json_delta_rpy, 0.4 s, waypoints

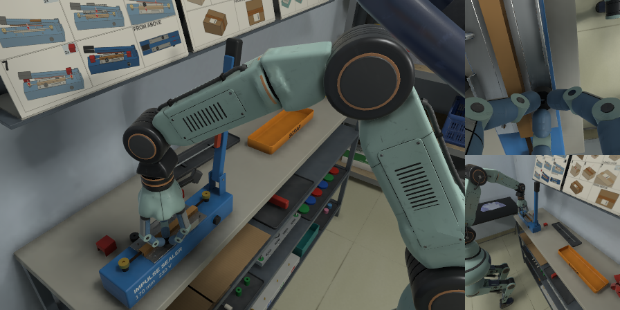R 450 159 931, 0 -1 -100, -77 64 0, 9, tips 0 -11 144, 12 7 145, -12 6 145. Base. Camera 51 494 1489, 47 -68 -57, -82 -58 1

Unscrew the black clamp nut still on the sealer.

{"arm": {"position": {"x": 0.7, "y": -0.9, "z": -3.0}, "rotation": {"roll": 0.1, "pitch": -0.1, "yaw": 42.1}, "grip": 0.00, "thumb": {"thumb_x": 0.0, "thumb_y": 9.2, "thumb_z": -5.0}, "index": {"index_x": -15.0, "index_y": -8.8, "index_z": -9.0}, "middle": {"middle_x": 15.0, "middle_y": -7.8, "middle_z": -9.0}}, "base": {"forward": -0.1, "left": 0.0, "turn_left": 0.0}}
